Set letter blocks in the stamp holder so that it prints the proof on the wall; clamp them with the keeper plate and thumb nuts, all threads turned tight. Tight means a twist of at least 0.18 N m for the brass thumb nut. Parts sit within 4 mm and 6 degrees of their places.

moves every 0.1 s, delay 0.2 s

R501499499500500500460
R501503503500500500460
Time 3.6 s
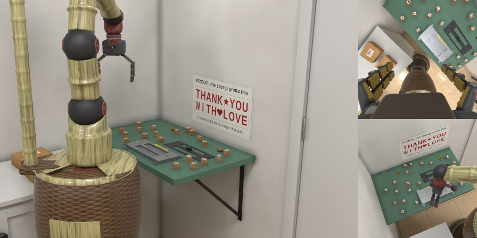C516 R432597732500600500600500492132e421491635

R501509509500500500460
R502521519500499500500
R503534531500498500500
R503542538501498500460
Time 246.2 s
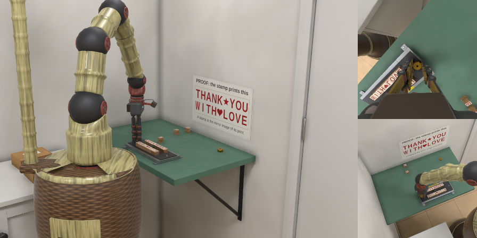C516 R452670762500600500522500598025e436522694

R500499498500564500500
R500498498500564500500
R500498498500563500500
R500498499499563501500
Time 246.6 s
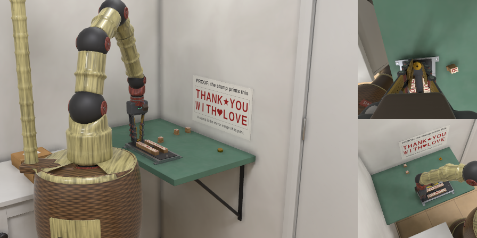C516 R453670762500600501589499545025e436522695

R500499498499564500500
R500498499500564500500
R500499498500563500500
R500498499500563500500
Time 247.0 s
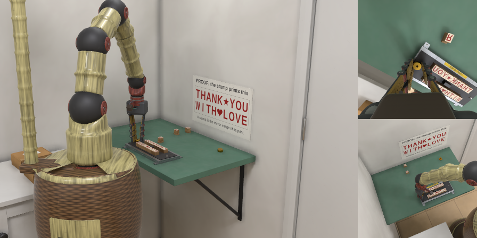C516 R452670762500600500591500459025e436522695

R500498499500563501500
R501498499500563500500
R502498499501564500500
R500499498500563500500
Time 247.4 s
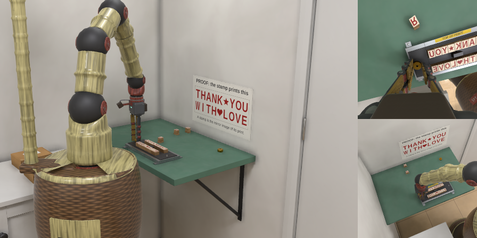C516 R452670762500600500527500404025e436522695

R501499499500563500500
R501499499500563500500
R501499498500563500500
R501499498500559499500
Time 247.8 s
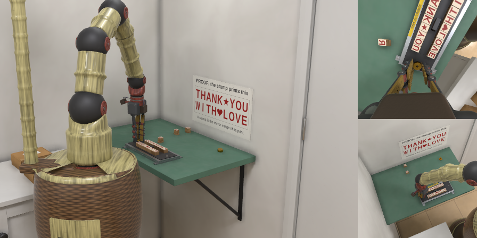C516 R452670762499600500443500418025e436522694

R501499499500551500500
R501499498499532500500
hold
hold
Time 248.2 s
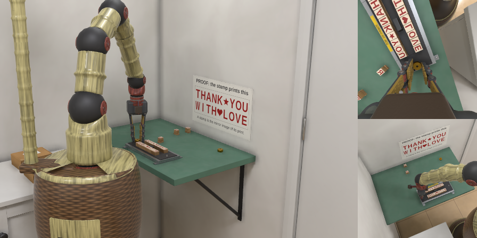C516 R452670762500600500403500474025e436522695

hold
R501498499500503499500
R501498499500506499500
hold
hold
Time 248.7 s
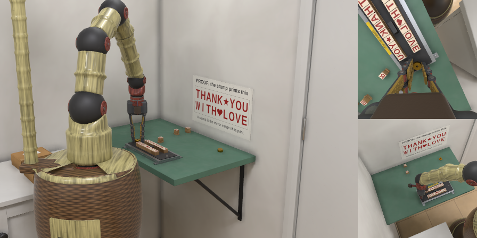C516 R452670762500600500401500486024e436522695

hold
R501498498500504500500
R501498498500506500500
R501498498500505500500
